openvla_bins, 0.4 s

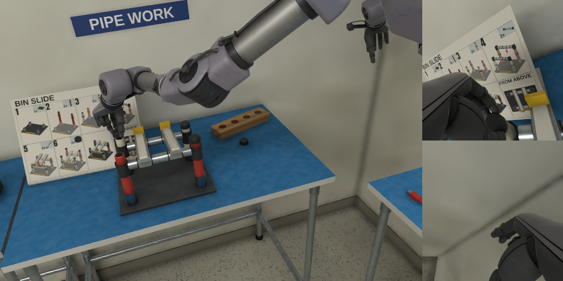R 609 -328 1293, 29 82 49, 31 -56 77, 96, tips 15 -12 123, 26 105 124, 5 106 125, -16 106 122, -40 102 103. L -301 -30 1103, 9 84 53, 66 35 -67, 26, tips 15 -26 124, 22 -66 126, 5 -68 125, -12 -43 55, -28 -40 51. Base. Camera 1558, -9 -85 -53

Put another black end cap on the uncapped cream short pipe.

128 128 128 128 128 128 255 128 128 128 128 128 128 128 128 128 128 128 128 128 128 128 130 139 135 128 128 128 30 128 128 128 128 128 128 128 128 128 128 128 128 128 128 128 128 128 128
